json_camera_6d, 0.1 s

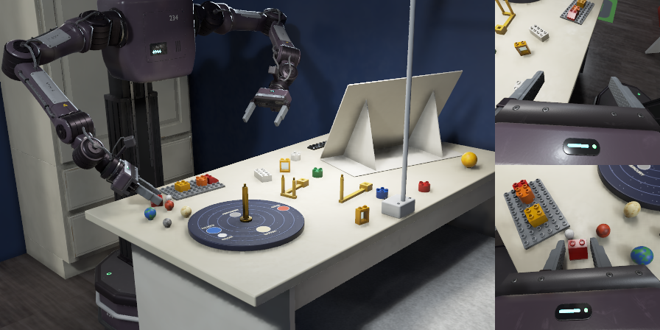R -241 83 1639, 77 55 32, 18 30 -94, 41. L 46 -148 2032, -42 77 -47, -84 -14 52, 110. Base. Camera 604, -3 -95 -31
{"right": {"position": [-0.241, 0.083, 1.639], "rotation": [0.607, -0.783, -0.134, 0.179, 0.300, -0.937], "gripper": 0.041}, "left": {"position": [0.046, -0.148, 2.032], "rotation": [-0.335, -0.618, -0.711, -0.843, -0.140, 0.519], "gripper": 0.110}, "base": [0.000, 0.000, 0.000]}

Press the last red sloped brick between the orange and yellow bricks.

{"right": {"position": [-0.241, 0.083, 1.639], "rotation": [0.608, -0.783, -0.134, 0.179, 0.299, -0.937], "gripper": 0.001}, "left": {"position": [0.046, -0.148, 2.032], "rotation": [-0.335, -0.618, -0.711, -0.843, -0.141, 0.519], "gripper": 0.110}, "base": [0.000, 0.000, 0.000]}
